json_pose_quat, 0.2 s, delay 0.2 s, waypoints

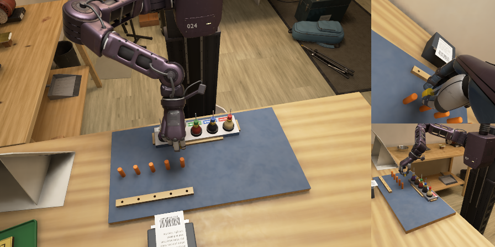R 556 -140 134, 3 0 -100, 98 -17 3, 7, tips 12 29 105, 20 49 106, 5 49 105, -8 35 49, -18 34 44. Base. Camera 914 -144 719, -59 4 -81, 15 99 -6
{"arm": {"position": [0.556, -0.140, 0.134], "rotation": [0.011, 0.765, 0.644, 0.012], "gripper": 0.007, "thumb": [0.012, 0.029, 0.105], "index": [0.020, 0.049, 0.106], "middle": [0.005, 0.049, 0.105], "ring": [-0.008, 0.035, 0.049], "little": [-0.018, 0.034, 0.044]}, "base": [0.000, 0.000, 0.000]}

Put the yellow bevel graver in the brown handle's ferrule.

{"arm": {"position": [0.476, -0.136, 0.143], "rotation": [0.009, 0.769, 0.639, 0.009], "gripper": 0.000, "thumb": [0.014, 0.040, 0.102], "index": [0.019, 0.043, 0.104], "middle": [0.005, 0.046, 0.104], "little": [-0.018, 0.035, 0.043]}}
